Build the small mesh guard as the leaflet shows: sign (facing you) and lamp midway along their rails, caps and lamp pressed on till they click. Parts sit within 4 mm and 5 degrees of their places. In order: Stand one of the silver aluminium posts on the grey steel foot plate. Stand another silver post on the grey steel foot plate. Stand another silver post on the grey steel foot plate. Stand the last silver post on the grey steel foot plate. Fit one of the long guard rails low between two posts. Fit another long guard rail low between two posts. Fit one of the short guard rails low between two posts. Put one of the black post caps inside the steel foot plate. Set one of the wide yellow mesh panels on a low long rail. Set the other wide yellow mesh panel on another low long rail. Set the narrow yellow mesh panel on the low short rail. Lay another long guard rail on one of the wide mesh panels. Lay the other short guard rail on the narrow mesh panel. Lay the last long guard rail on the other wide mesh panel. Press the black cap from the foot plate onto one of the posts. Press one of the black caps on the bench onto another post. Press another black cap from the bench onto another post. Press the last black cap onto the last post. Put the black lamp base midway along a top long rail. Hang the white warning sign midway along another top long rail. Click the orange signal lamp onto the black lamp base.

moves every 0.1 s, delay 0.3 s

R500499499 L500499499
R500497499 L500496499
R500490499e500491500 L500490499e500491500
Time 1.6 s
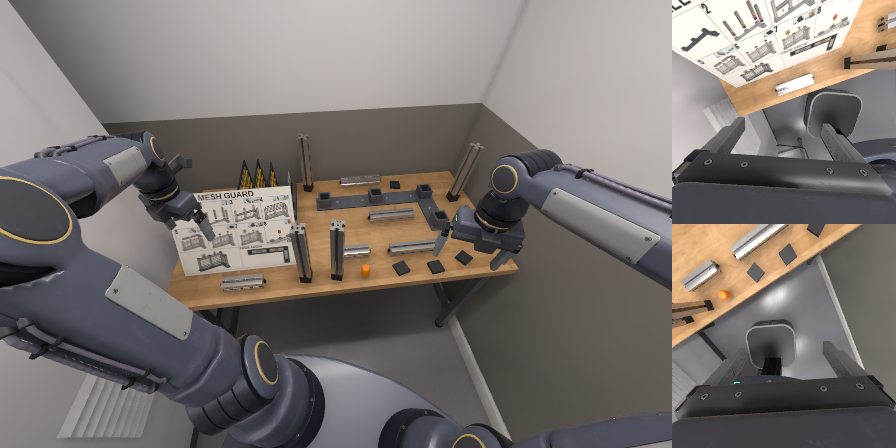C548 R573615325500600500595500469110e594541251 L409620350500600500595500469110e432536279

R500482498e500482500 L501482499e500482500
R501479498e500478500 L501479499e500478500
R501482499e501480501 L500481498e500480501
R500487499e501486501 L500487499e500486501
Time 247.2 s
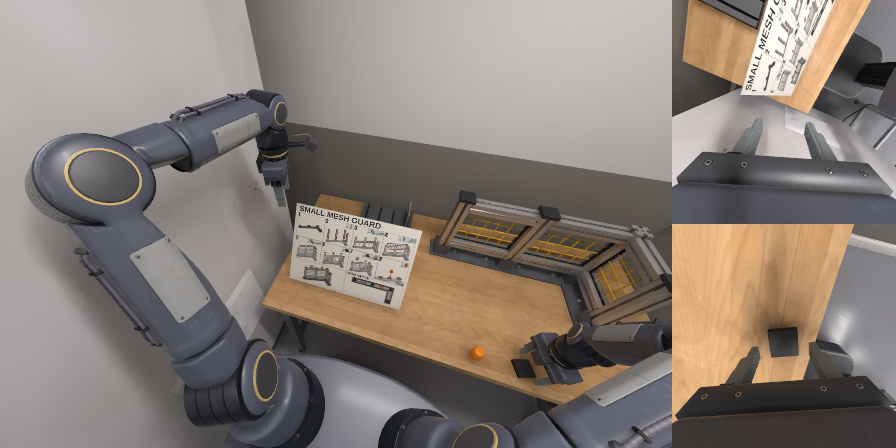C548 R642701288500600500498500400070e622571267 L466612375500600500501500400060e433544304

hold
R499499499500500500460
R499500499500500500460
R499500500500500500460
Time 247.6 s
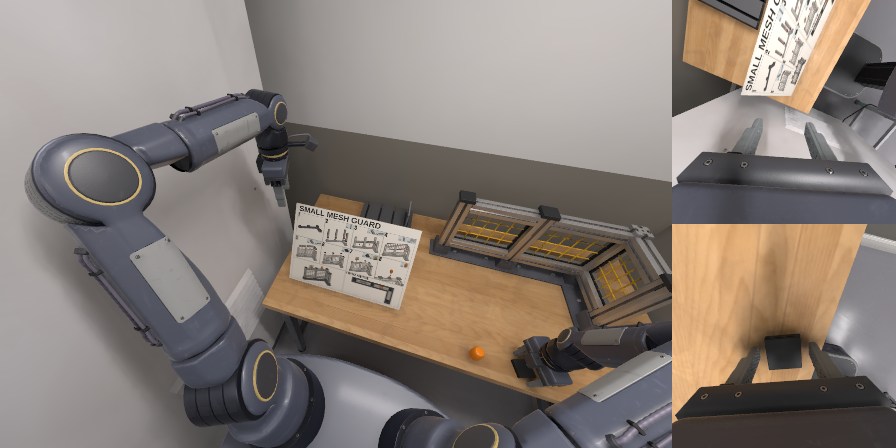C548 R642709288500600500498500400070e624576268 L466612375500600500501500400060e433544304

R499499500500500500460
R500499499500500500460
R500499499500500500490
R499499499500500500490
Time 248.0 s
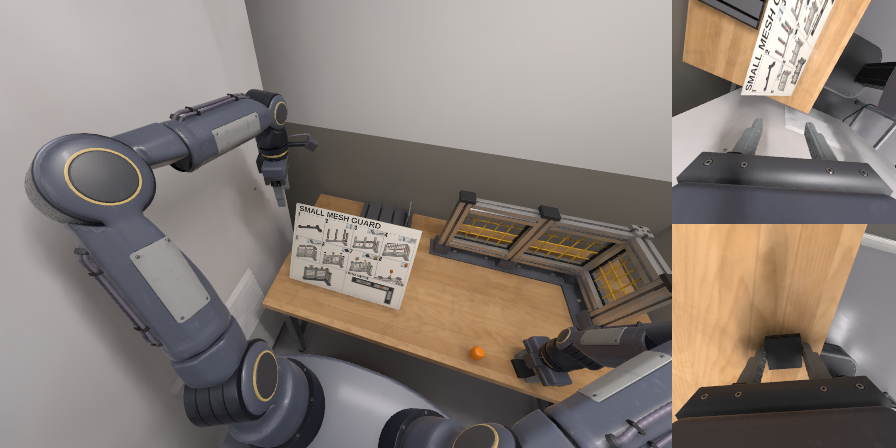C548 R642709288500600500498500400047e624577268 L466612375500600500501500400060e433544304

R499499500500500500490
hold
hold
hold
hold
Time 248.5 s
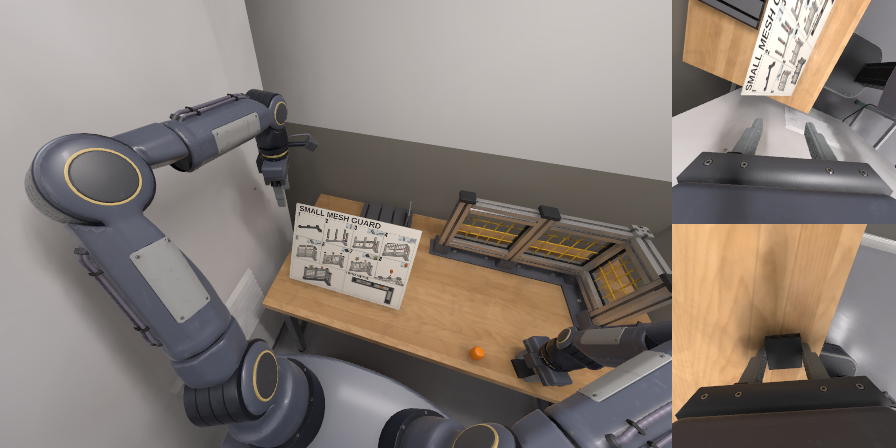C548 R642709288500600500498500400047e624576268 L466612375500600500501500400060e433544304

hold
R499485499
R496471498
R483468495
R468473491
R461479489
R459482489
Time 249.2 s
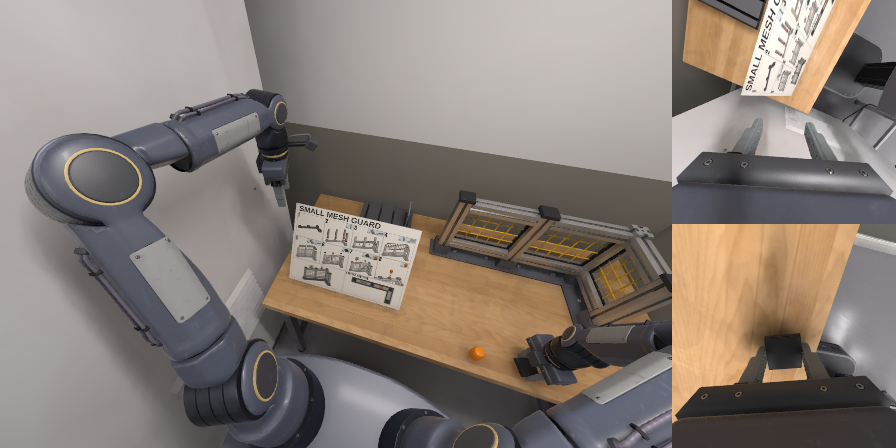C548 R641703288500600500498500400047e622571267 L466612375500600500501500400060e433544304

R466486491
R474489493500500500500
R487494496
R496498498
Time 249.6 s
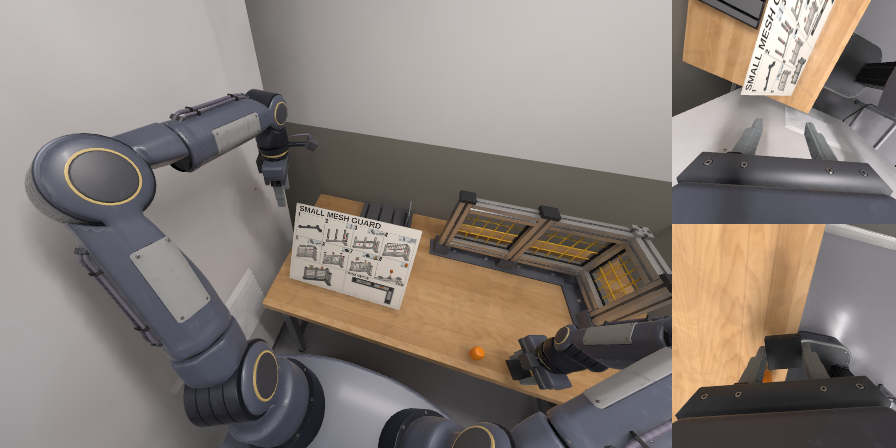C548 R626693284500600500498500400047e612559266 L466612375500600500501500400060e433544304

hold
hold
hold
B505496500
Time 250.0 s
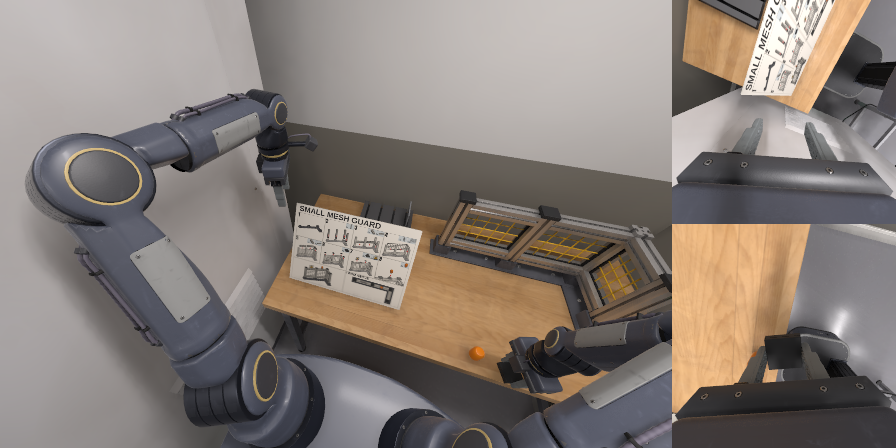C548 R619690283500600500498500400047e608556266 L466612375500600500501500400060e433544304

B512490500
B521482500
B530475500
B536470500
